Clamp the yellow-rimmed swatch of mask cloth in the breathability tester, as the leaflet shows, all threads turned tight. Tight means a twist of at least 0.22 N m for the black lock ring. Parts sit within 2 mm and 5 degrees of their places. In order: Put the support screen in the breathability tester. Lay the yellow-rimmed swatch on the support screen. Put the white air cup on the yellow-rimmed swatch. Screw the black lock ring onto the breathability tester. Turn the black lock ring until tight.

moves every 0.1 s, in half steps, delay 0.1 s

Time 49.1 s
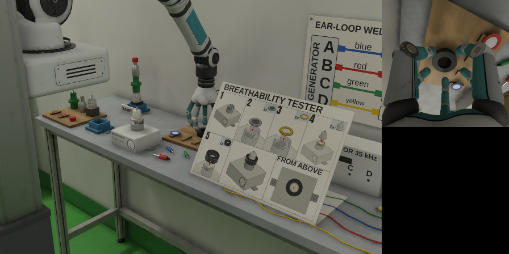C522 R513651621500600500405499469070t500457646i541487647m525535646r475534646l459486646e469515564

R501520497
R501516497
hold
R498500496
hold
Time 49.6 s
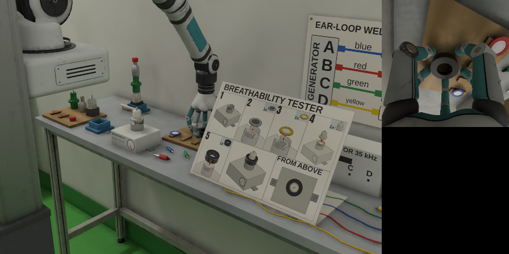C522 R513656621500600500405500469070t500457646i541487647m525535646r475534646l459486646e470520564

hold
Rt500501501i498500500m499500501r501500501l501501501
Rt500504501i495501500m498497501r503497501l504502501
Rt500505500l504502500
Rt500506500i495502500m497496500r503495500l506502500
Rt500506500i495502500m497495500r503495500l506502500
Rt500506500i495502500m497495500r504495500
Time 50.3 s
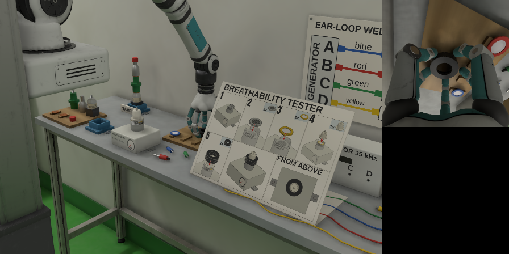C522 R513656621500600500405500469063t500462647i537488647m524532647r477532647l463488647e469520564

Rt500506500i495502500m497495500r504495500l506502500
Rt500502499i499500499m499499499r501498499l502500499
Rt500506497i493502497m495494497r505493496l508502497
Rt500510496i488504495m492489495r508488494l513504495
Rt500513495i484505494m490486494r510485493l517505493
R501498497m490487494
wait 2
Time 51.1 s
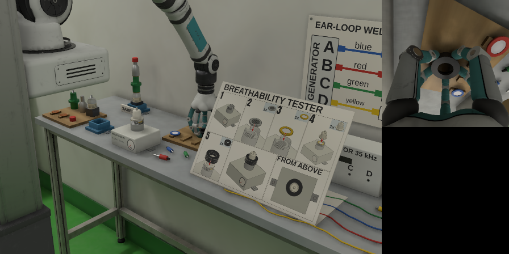C522 R513656621500600500405500469052t500467647i532490646m520528646r480528647l468490647e470520564

R499494498
R499486498
R499474498
R496458497502500499500
R491444495503496496500
R473434495505488496500
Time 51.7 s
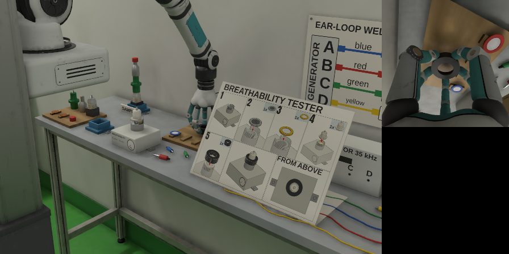C522 R512651621500600500405500469052t500467647i532490646m520528646r480528647l468490647e469515564

R453428494505480493500
R433428490507472492500
R421432487507468492500
R414438484504466494500
R411442481501466497500l515506493
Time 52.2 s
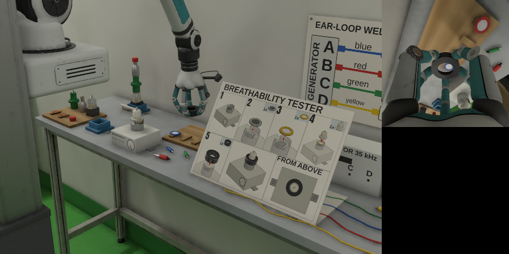C522 R498632620506600507414509450052t500467647i532490646m520528646r480528647l468490647e459490561

R410444479497468499500
R411446477495470503500
R412458474493470503500
R412474474492472506500
R414494475490476507500
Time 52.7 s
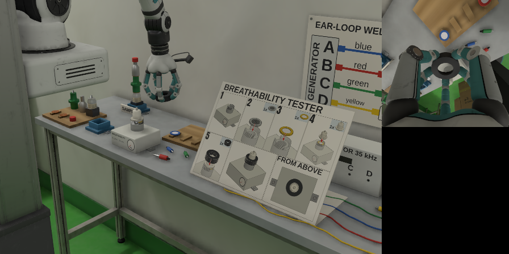C522 R474618615505600507433509426052t500467647i532490646m520528646r480529647l468490646e445473557

R421510474492480506500r509484493l515506494
R436518478494484505500
R452518483495488504500
R474510488
hold
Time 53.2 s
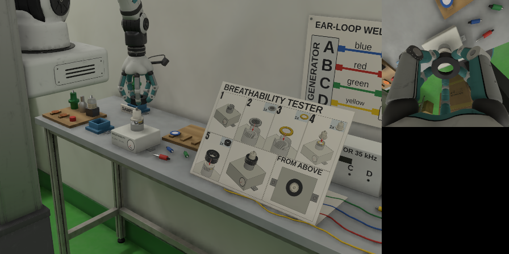C522 R454621609500600500447500415052t500467647i532490646m520528646r480528647l468490646e437471558

hold
R501498497
R499500498
R497510499
R497522499
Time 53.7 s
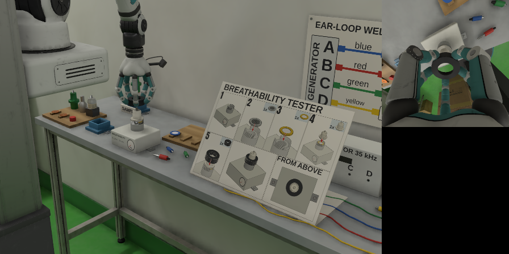C522 R453621608500600500447500415052t500467647i532490646m520528646r480528647l468490646e437471558

R499530498
R500530500
R501526497
R500524496
R500524496
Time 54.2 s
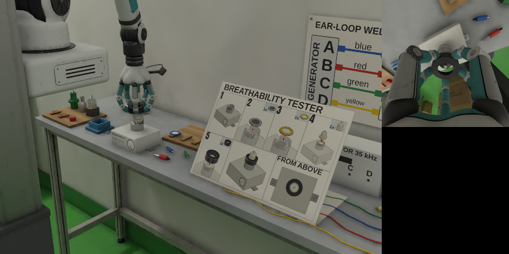C522 R453629609500600500447500415052t500467647i532490646m520528646r480528647l468490646e438476563

R499522498
R499520498
R501516497
R501514497
R501510497
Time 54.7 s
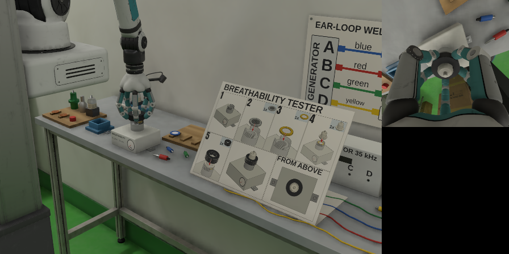C522 R453635609500600500447500415052t500467647i532490646m520528646r480528647l468490646e439481566

R500504496i486505495r508485494
hold
hold
R500502496500544500500
R500502496500586500500
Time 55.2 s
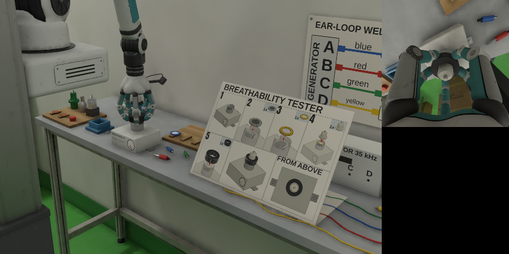C522 R453637609500600500447500415052t500467647i532490646m520528646r480528647l467489646e439482566

R500502496498602501500
R500502496498604501500
R500500496500604500500
R500500496500604500500
R500502496500604500500
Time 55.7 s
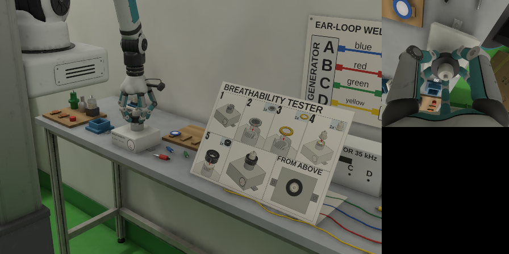C522 R453637609500600500401500488052t500467647i532490646m520528646r480528647l467490646e439482566

R500500496500604500500
R500500496500604500500
R500500496500604500500
R500500496501602502500i486504495r507484494l515507494
R500500496501602502500
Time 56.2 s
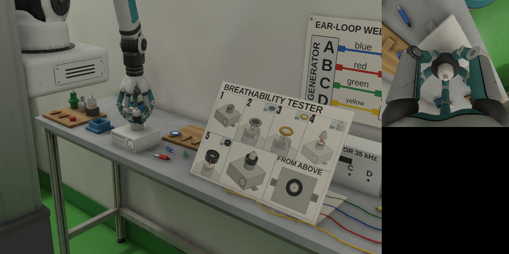C522 R453637609500600500435500576052t500467647i532490646m520528646r480529647l467490646e439482566

R501500497500604500500
R501500497500604500500
R501500497500604500500
R503500496501604502500
R503500496501604502500
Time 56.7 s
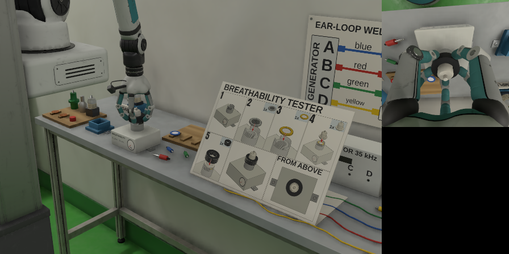C522 R452637609500600500526500597052t500467647i532490646m520528646r480529647l467490646e439482566

R502500495500604500500
R502500495500604500500
R502500495500604500500
R502500495500604500500
R502500495500604500500
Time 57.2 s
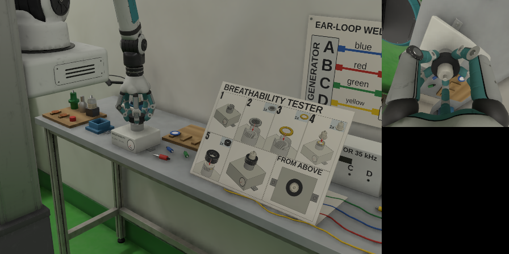C522 R452637609500600500594500533052t500467647i532489646m521527646r480528647l468490646e439482566

R502500495500604500500
R502500495500604500500i486505494r506483493
R502500495500604500500
R502498495500604500500
R501498493500602500500
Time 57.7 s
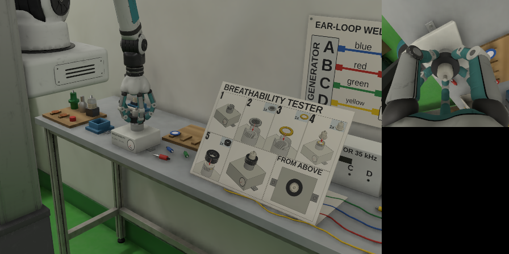C522 R453637609500600500580500440052t500467647i532489646m520527646r480528647l467489646e439482566

R501498493499602498500
R501498493499604498500
R499498494500598500500
R499498494500560500500
R500498496500522500500
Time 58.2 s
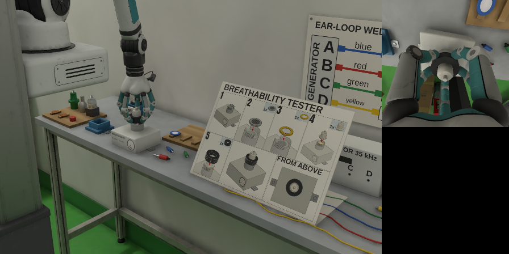C522 R453637609500600500498500400052t500466647i532489646m520527646r479528647l467489647e439482566

hold
hold
R499498494498498501500t500510496i490504496m493491496r506488495l512506495
Rt500503499i497501499m498497499r502496499l504502499
R500498496499498498500t500499500i500499500m500501500r500501500l499500500
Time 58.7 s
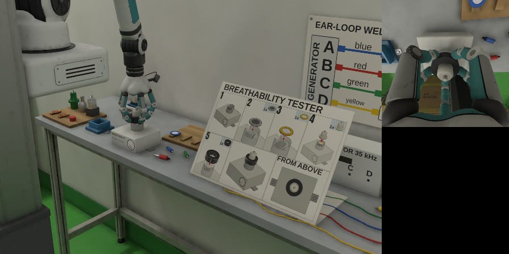C522 R453637609500600500489500401052t500466647i532489646m520527646r479528647l467489647e439482566

R500498496499490498500
R500498496500454500500i501500500m501501500r500501500
R500500496500418500500t500500499r499501500l499501500
R500498496500402500500t500498500i503500500m502502500r498502500l497500500
R500498496500398500500t500494500i506499500m503504500r497504500l495499500
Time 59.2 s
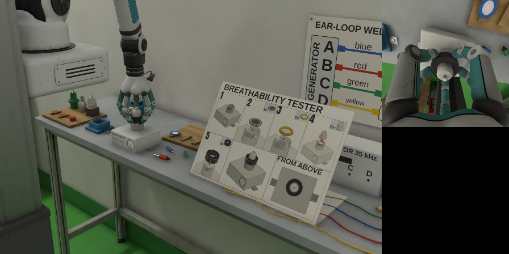C522 R453637609500600500522500402056t500464647i534489646m521529647r478529647l465488647e439482566

R501498497500398500500i506498500
R499498498500398500500r499502500l498500500
R499498498500398500500t500500499i501500500
R501498497500398500500i499500500
R501498497500398500500t500501500
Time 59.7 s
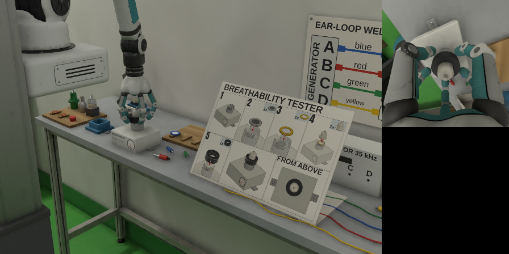C522 R453637609500600500593500463066t500458647i540487647m524533647r476533647l461487647e439482566

R501496497500398500500
R499496498500398500500
R499498498500398500500
R501498497500398500500
R501498497500398500500
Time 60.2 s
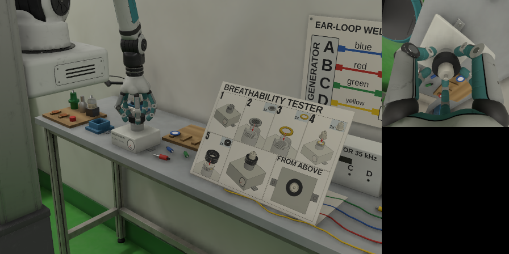C522 R453637609500600500583500556066t500459647i539487647m524533647r476533647l461488647e439482566

R501498497500398500500
R499498498500398500500
R499498498500398500500
R501498497500398500500
R501498497500398500500
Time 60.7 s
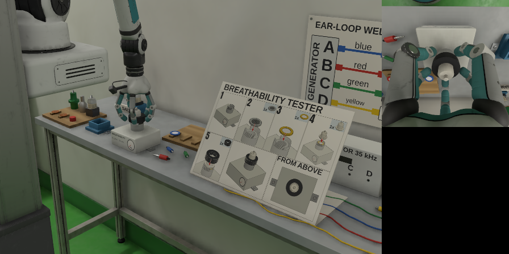C522 R453637609500600500500500600066t500459647i539487647m524533647r476533647l461488647e439482566

R501498497500398500500
R498498496500398500500
R498498496500398500500
R501496497500398500500
R501496497500398500500
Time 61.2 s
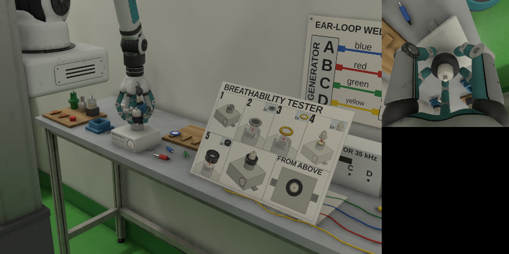C522 R453637609500600500417500556066t500459647i539487647m524533647r476533647l461488647e439482566

R501498497500398500500
R499498498500398500500
R499498498502398499500
R499498498502398499500
R501498497500398500500
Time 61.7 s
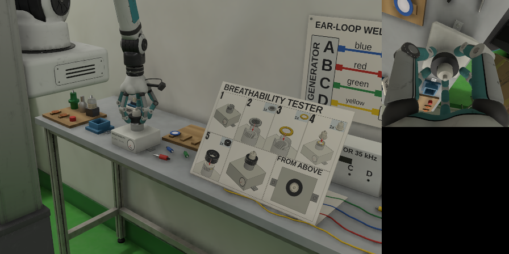C522 R453637609500600500407500463066t500459647i539487647m524533647r476533647l461488647e439482566

R501498497500406500500
R501498497500442500500
R501498497500480500500
hold
hold
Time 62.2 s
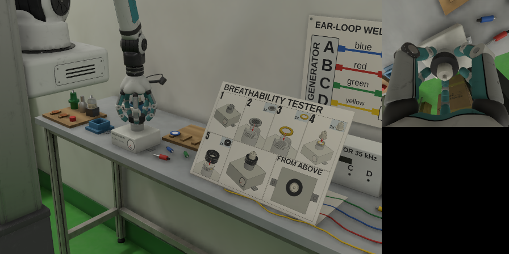C522 R453637609500600500448500414066t500459647i539487647m524533647r476533647l461488647e439482566

Rt500502500i499501500m499499500r502498500l503500500
R498498496500502500500t500505500i495502500m497496500r504495500l506501500
R498498496500504500500t500505500l506502500
R499496498500510500500t500505500i495501500m497496500r504495500l506502500
R501498497500544500500t500501500i495501500m497496500r504495500l501501500
R501498497500584500500i495501500m497496500r500499499
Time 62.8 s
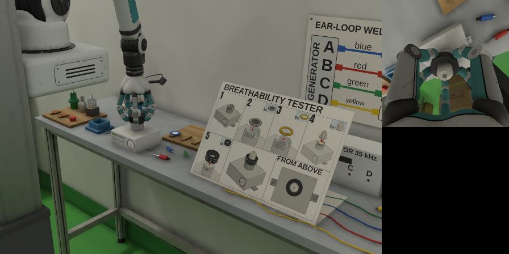C522 R453637609500600499445500416056t500463647i534489647m521529647r479529647l465489647e439482566

R501498497502602499500t500503499i498501499m499499499r502496498l505501498
R501498497502604499500t500508497i494503497m496495497r506491496l512503496
R501498497500604500500t500511496i489505495m493490495r510486494l517504494
R501498497500604500500t500512496i486505494m491487494r511483493l519505493
R501498497500604500500
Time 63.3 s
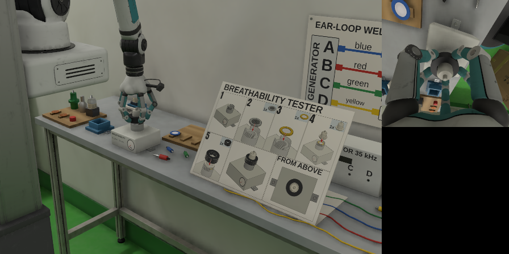C522 R452637609500600500400500491053t500465646i532490646m520528646r480529647l466490647e439482566

R502498495500604500500m490487494
R502498495500604500500r510484493l517504493
R502498495500604500500
R502498495500604500500
R502498495500604500500
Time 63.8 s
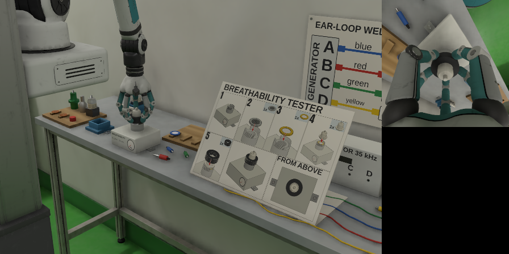C522 R452637609500600500438500578052t500466646i532490646m520527646r481529647l467491647e439482566

R502498495500604500500
R502498495500604500500
R502498495500604500500
R502498495500604500500m489488494
R502498495498604501500
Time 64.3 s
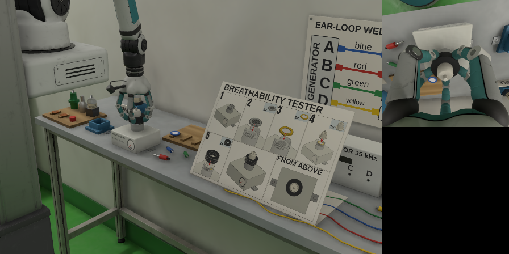C522 R453637609500600501532499595052t500466646i532489646m521527646r481528647l467491647e439482566

R501498493498604501500
R501498493500604500500
R499498494500604500500
R499498494500604500500i485506495m488488494r508483493l516503494
R501498493500604500500
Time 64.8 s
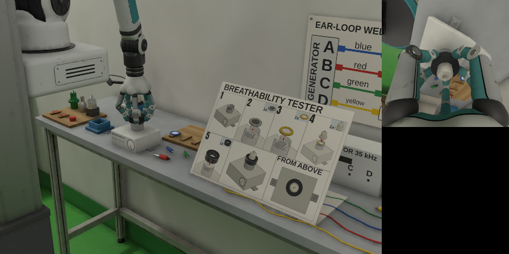C522 R453637609500600500597500526052t500466646i532489646m521527646r481528647l467490647e439482566

R499498494500604500500
R499498494498604501500
R499500494498604501500
R499500494500604500500
R499498494500604500500
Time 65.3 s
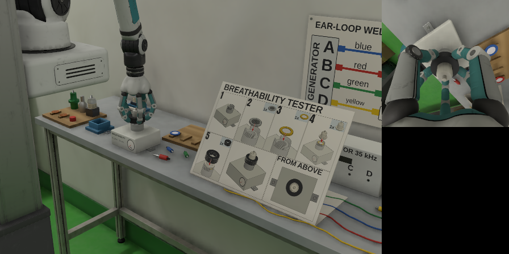C522 R453637609500600500574500433052t500465647i532489646m520527646r480527647l467489647e439483566

R500500496500604500500
R500500496498604501500i486506494m490489494r510485493l517505493
R498498496500576500500
R498500496500534500500
hold
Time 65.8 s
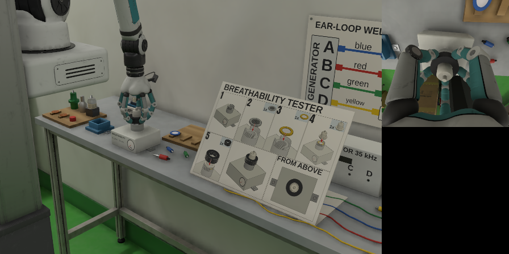C522 R453637609500600500497500400052t500465647i532490646m519527646r480527647l467489647e439483566

hold
Rt500508497i490504496m493492496r507489495l512504496
R500498496500498500500t500502499i497501499m498498499r502497499l504501499
Rt500499500i501500500m500501500r500501500l499500500
R500500496500490500500
R499500498500454500500m500501500r500501500
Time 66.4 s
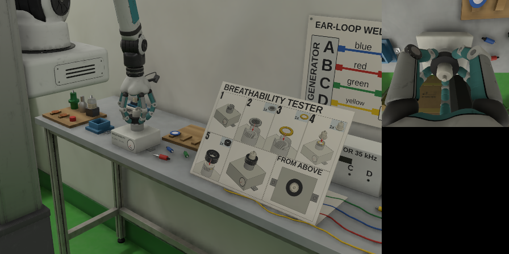C522 R453637609500600500491500400055t500463647i533489647m520528646r479528647l465488647e439483566

R499498498500416500500t500499500i501500500m501501500r500501500l499500500
R501498497500398500500t500497500i503499500m502503500r498503500l497499500
R501498497500396500500t500495500i505498500m504504500r496505500l495499500
R501498497500396500500r497504499l496499499
R499498498500396500500t500499499i502499500l498500499
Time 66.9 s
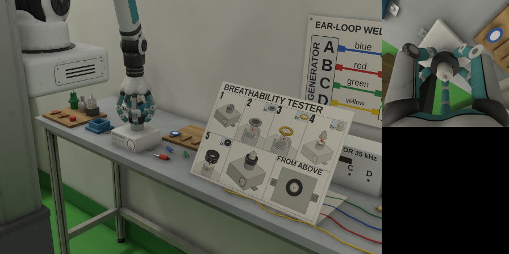C522 R453637609500600500567500426064t500459647i537488647m523532646r477532647l462488647e439483567

R499498498500396500500
R501496497500396500500t500501500
R501496497500396500500
R501498497501396502500
R499498498501396502500
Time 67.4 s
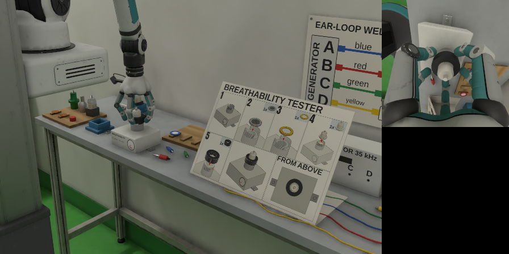C522 R453637609500600500599500516066t500459647i539488647m524533646r476534646l461488646e439483566

R501498497500396500500
R501498497500396500500
R499498498500396500500
R499498498500396500500
R500498496500396500500
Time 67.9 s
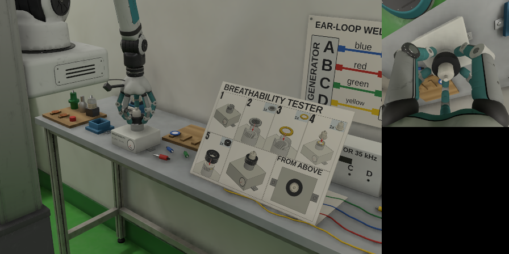C522 R453637609500600500541500591066t500459647i539488647m524533646r476534646l461488646e439483566

R500498496500396500500
R501498497500396500500
R499496498500396500500
R499498498500396500500
R499498498500396500500
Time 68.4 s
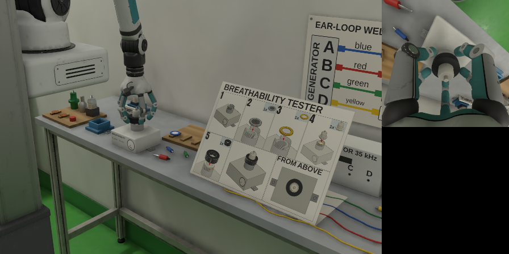C522 R453637609500600500446500584066t500459647i539488647m524533646r476534646l461488646e439483566

R501498497500396500500
R501498497500396500500
R501498497501396502500
R499498498501396502500
R501496497502396499500r500499500
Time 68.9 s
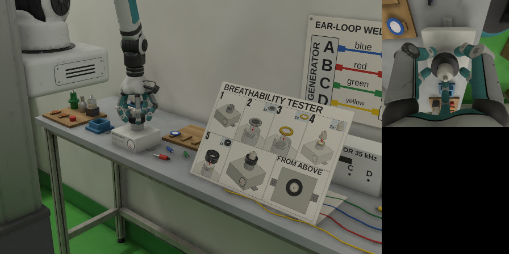C522 R453637609499600499400499501066t500459647i539488647m524533646r476534646l461488646e439483566

R500498496502396499500
R498498496500396500500
R499498498500398500500
R501498497500424500500
R501498497500466500500
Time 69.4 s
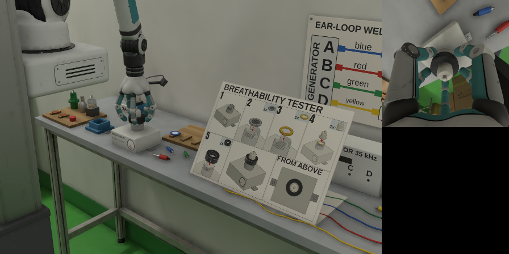C522 R453637609500600500436500423066t500459647i539488647m524533646r476533646l461488646e439483566

hold
hold
Rt500501500
Rt500504500i496501500m498497500r502498500l503501500
R501498497500502500500t500505500i495501500m497496500r503497500l504501500
R501498497500504500500t500505500i495502500r503497500l504501500
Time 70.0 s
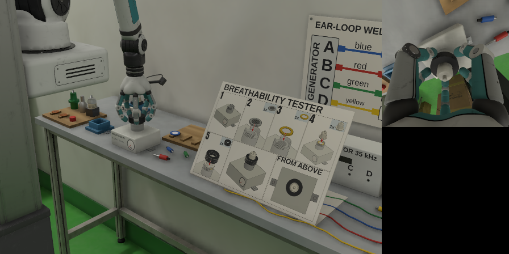C522 R453637609500600499449500414062t500462647i537488647m523532646r477532646l462488646e439483566

R501498497500510500500t500505500i495502500m497496500r503496500l504501500
R498498496500546500500t500501500i495502500m497496500l504501500
R498498496502584499500i495501500m497496500r499500500l500499500
R500498496502600499500t500503499i497501499m499499499r501498499l502500499
R501498497500604500500t500509497i492503496m496494497r505493497l508503497
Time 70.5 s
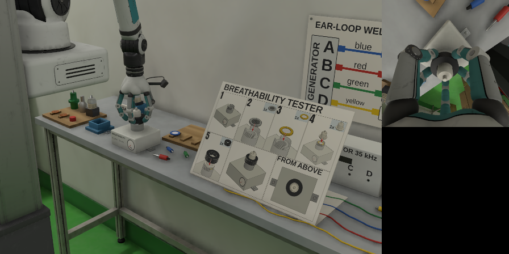C522 R453637609500600500417500445055t500464647i532489647m520527647r479530647l464488647e439482566

R501498497500604500500t500513496i487505494m493490495r509488495l515505495
R499498498500604500500t500513495i485505494m491488494r510486494l517505494
R499498498500604500500r509485494
R501498497500604500500m491488494l515504495
R501498497500604500500t500511496
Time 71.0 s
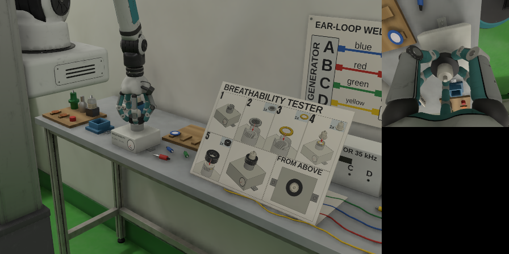C522 R453637609500600500408500539052t500467646i531490646m520527646r480529646l466490646e439483566

R501498497500606500500
R501498497500606500500
R503498496500604500500
R503498496500604500500
R503498496500604500500
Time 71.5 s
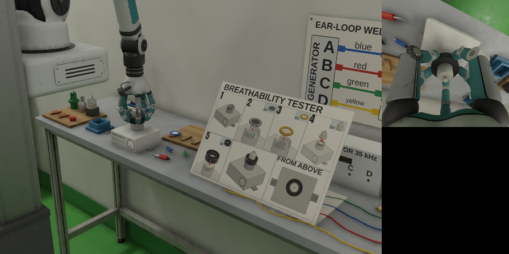C522 R452637609500600500473500596052t500467646i531490646m520527646r480530646l466490646e439483567

R503498496500604500500
R503498496500604500500
R502498495500604500500
R502498495500604500500i485505494m489488494r507485494
R504498494500604500500
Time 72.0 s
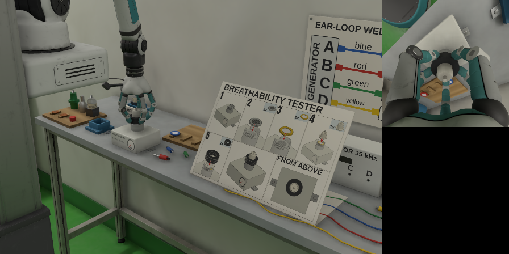C522 R452637609500600500573500568052t500467647i531490646m520527646r481529646l467490646e439483567

R504498494500604500500
R501498493500604500500
R501498493500604500500
R501498493498604501500
R501498493498604501500
